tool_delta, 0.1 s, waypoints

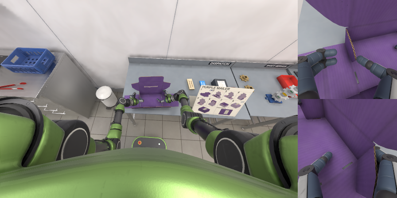R 117 912 493, -64 51 58, 48 -32 82, 76, tips 0 -47 146, 12 46 146, -12 46 146. L -108 889 457, 21 70 69, 95 0 -30, 42, tips 0 29 129, 12 -31 131, -12 -30 131. Base. Camera 943, 0 90 44, 100 0 0

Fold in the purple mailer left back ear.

R494497503498499499496t500498501i500493501m500499501 L489494458492500501497t500497499i500500500m500500500 B500500500
